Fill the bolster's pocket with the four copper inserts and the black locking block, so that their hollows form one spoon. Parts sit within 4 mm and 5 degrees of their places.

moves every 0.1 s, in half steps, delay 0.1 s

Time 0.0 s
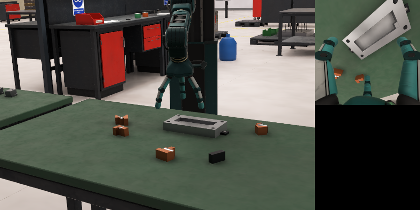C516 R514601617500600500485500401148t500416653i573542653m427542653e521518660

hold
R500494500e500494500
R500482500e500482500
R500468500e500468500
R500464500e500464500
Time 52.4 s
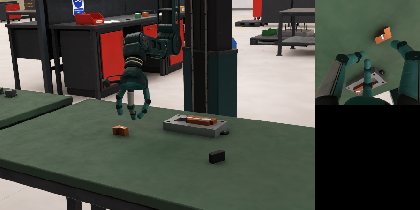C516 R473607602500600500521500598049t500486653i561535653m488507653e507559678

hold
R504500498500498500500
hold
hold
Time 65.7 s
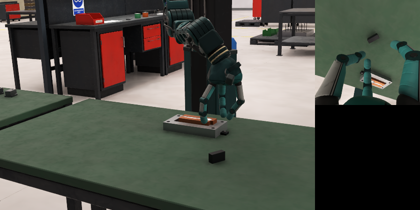C516 R542593548500600500413500549048t500486653i560535652m488507652e516534621

R500522500e499522502
R500538500e500538500
R500550500e500546500
R500556500e500548500
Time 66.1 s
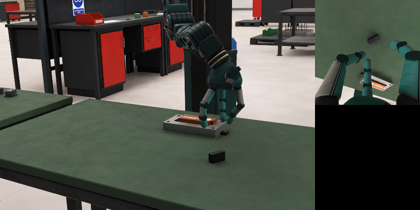C516 R542597548500600500413500549048t500486653i560535652m488507652e516538621

R500552500e500546500
R500546500e499546502
R500536500e501546503
R500520500e501532503
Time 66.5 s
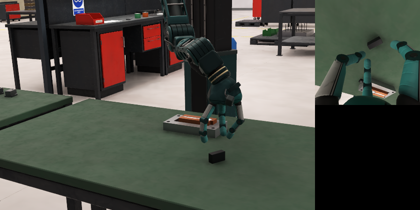C516 R542609548500600500413500549048t500486653i560535652m488507652e516551621

R500504500
hold
hold
hold
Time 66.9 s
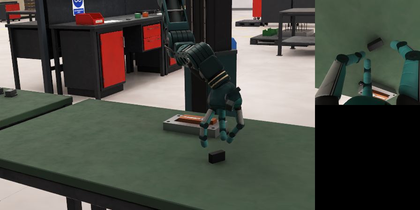C516 R542611548500600500413500549048t500486653i560535652m488507652e516552621

Rt500506499
hold
hold
hold
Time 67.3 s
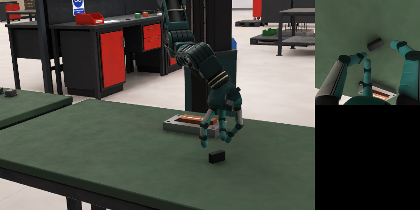C516 R542611548500600500413500549045t500491652i560535652m488507652e516552621

hold
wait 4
R503516499
R504532498500502500500
R504538498
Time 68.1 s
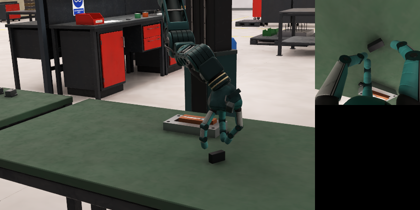C516 R543614548500600501413500549044t500492652i560535652m488507652e516552621

R502530497
R500524500
R500520500
R499512502
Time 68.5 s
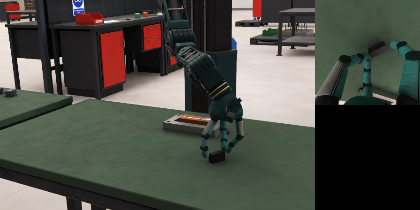C516 R543619547500600501413500550044t500492652i560535652m488507652e516551620

hold
hold
Ri482490501m505497501
Ri479488501m505497500
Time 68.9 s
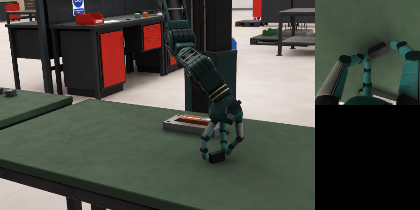C516 R543620547500600500413500550044t500492652i559534652m488507652e516551620

Ri479488500
Ri480488497
R500500500t500502500i480488497m504498499
Rt500503500m505497498
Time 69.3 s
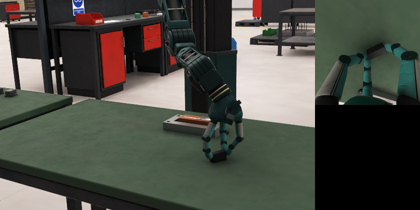C516 R543620547500600500413500550033t500490653i547527653m491505653e516551620

Rt500505500m507496498
Rt500506498m509495496
Rt500507497m510494495
hold
hold
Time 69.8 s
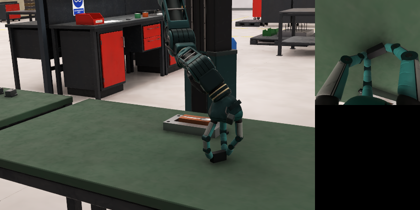C516 R543620547500600500413500550032t500491654i547527653m492505654e516551620

R500496500
R500484500e501486503
R500466500e501470503
R501448498e501460503
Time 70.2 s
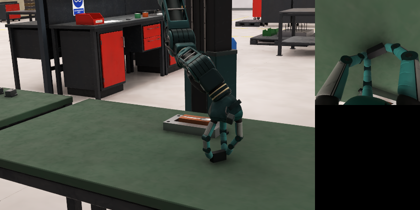C516 R543618547500600501413500550032t500491654i547527653m492505654e516548620

R500448500e500462504
R500454500e501462503
R499462502e501462503
R500462500e501460503
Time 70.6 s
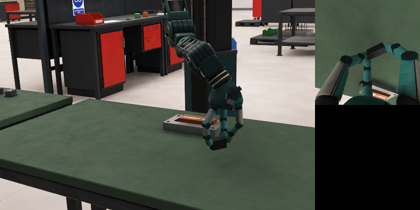C516 R543608547500600500413500550032t500491654i547527653m492505654e516540620

R500464500e500460500
R500476500e501462498
R500490500e500478500
Re500492500
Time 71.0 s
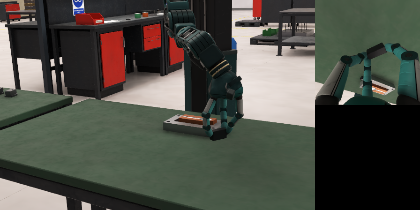C516 R543602547500600500413500550032t500491654i547527653m492505654e516533620

hold
hold
R492498514499498502500
R481498531499496502500
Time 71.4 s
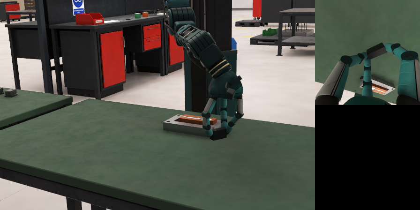C516 R543602547500600500413500550032t500491654i547527653m492505654e516533620

R469500556500492500500
R460498574498488499500
R452500592500484500500
R449500605500480500500
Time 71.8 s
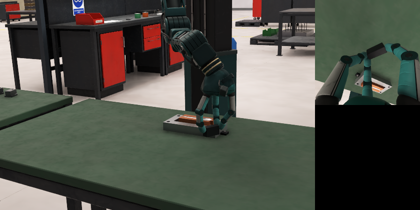C516 R536602559500600499410500544032t500491654i547527653m492505654e511546635

R449502612502480501500
R454502615502480501500
R456502616502478501500
R460502618502478501500
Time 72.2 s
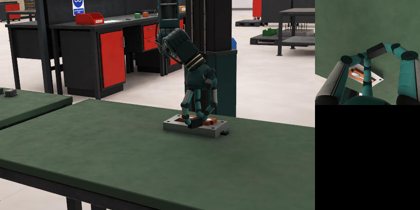C516 R527603579500600499405500532032t500491654i547527653m492505654e507553651

R464502618502478501500
R470502620502480501500
R475502620503478499500
R477502619503478499500
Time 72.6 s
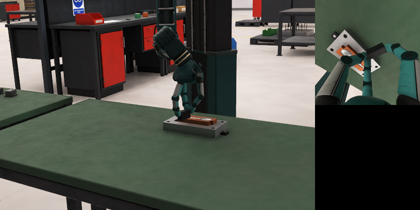C516 R519603606500600499401500516032t500491654i547527653m492505654e506559677

R485502607502480501500
R492504591502484501500
R496514561
R499524532502496501500
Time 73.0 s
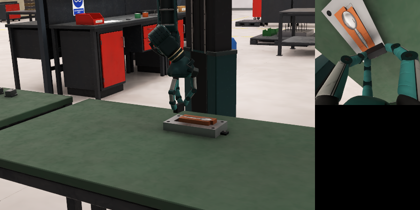C516 R516603625500600499400500504032t500491654i547527653m492505654e507558691

R500520512
R501506503
hold
hold
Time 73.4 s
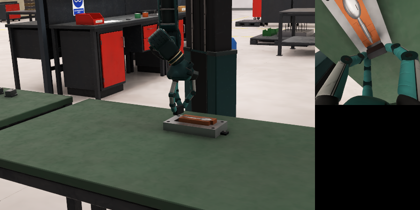C516 R516607629500600500400500502032t500491654i547527653m492505654e508557695

R500500500501500498500
R498504499502498492500
R497508498507496485500
R498510496509496482500
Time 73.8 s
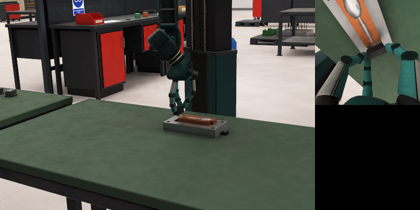C516 R516607630503600501400503501032t500491654i547527653m492505654e508558693

R498512496
R501512498500498496500
R503510499
R503510499
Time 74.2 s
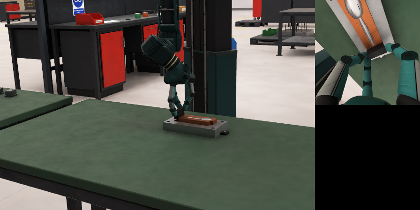C516 R516610629510599504401510500032t500491654i547527653m492505654e508558690

R500510500
R499508497
R499504495
R498502496495500504500
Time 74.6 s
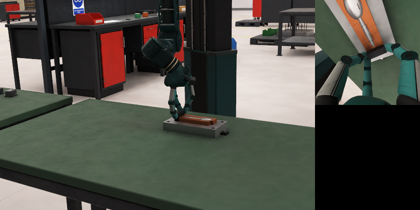C516 R516612629510599504401510500032t500491654i547527653m492505654e508558690

R501504503486500508500
R501506505485500510500
R501506505
R500506504497500501500
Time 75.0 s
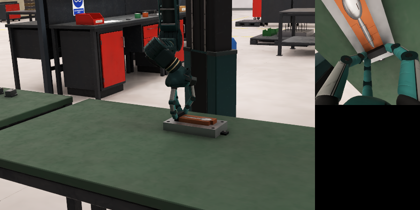C516 R516613629506600497400506499032t500491654i547527653m492505654e509557695

R499508502
R499510502
R500510500
R500506500
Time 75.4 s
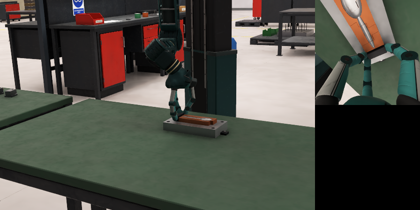C516 R516615630506600497400506499032t500491654i547527653m492505654e509557695

R500502500
Rt500501498m501499498
Rt500501497m501499497
Rt500501495m502499496
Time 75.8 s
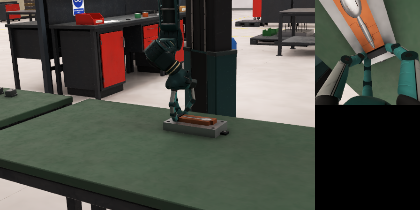C516 R516615629506600497400506499032t500491653i547527653m492505653e509557695

Rt500492498i514508500m496502498
Rt500489500i518511498m495503500
Rt500487503i521512497m494503502
R500502500t500498502i518510495m498501502
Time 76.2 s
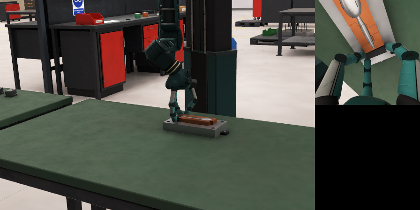C516 R516616630506600497400506499051t500481651i559534653m488507651e509557696

Rt500505501i502501500m501499501
Rt500508500i494497502m503498501
Ri491495503m504498502
R501502498m504498502
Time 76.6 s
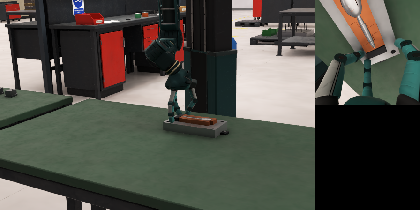C516 R516615630506600497400506499052t500484653i564537652m489507653e509557696

Rm502499501
Ri498499500m499501500
Rm496503499
Rm492505499
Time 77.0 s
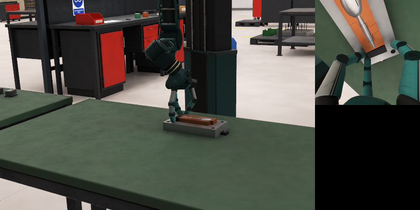C516 R516615630506600497400506499046t500485653i560534653m491505653e509557696

Rm491505499
R499494502t500482500i466480499m480512500
R500484504t500476499i466480497m474515499
R501466503t500475499i479488497m478513500
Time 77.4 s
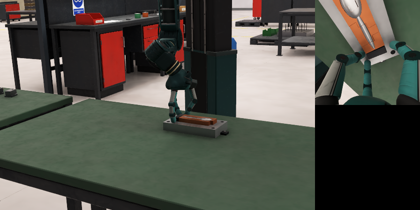C516 R516615629506600496400506499053t500476653i546527654m477513652e509557696

R502450508t500480499i492495497m484509500
R502430508503512499500t500482500i499499498m488507501
R501416503500532500500t500483500i515509500m487507500
R502416501500542500500t500483500i520512501m486508500
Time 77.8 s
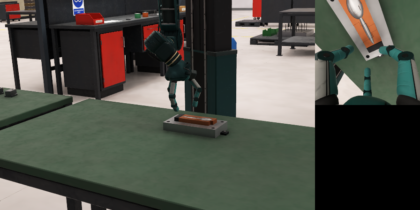C516 R516606630506600497400506502077t500451652i536521652m457525652e510557696

R500424500500540500500t500484500i520512501m485508500
R498436499500528500500t500489500
R498450499
R500466500
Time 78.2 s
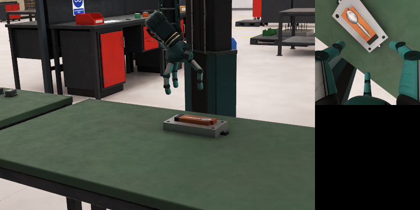C516 R516590630505600495404506527121t500431653i559534653m441534653e510557698

hold
R501496498
hold
hold
